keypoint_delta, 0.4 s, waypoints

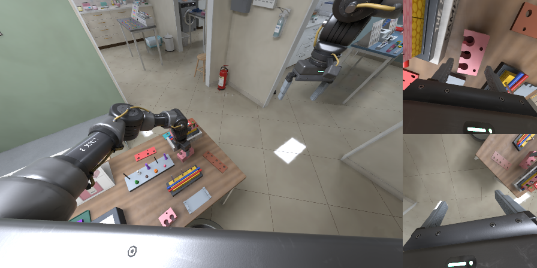R 358 304 420, 0 100 0, -100 0 4, 110. L -116 742 451, 0 100 0, 72 0 -69, 73. Base. Camera 1619, 0 78 62, 100 0 0

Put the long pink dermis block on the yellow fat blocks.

L500540500500500500500500499 B500500500
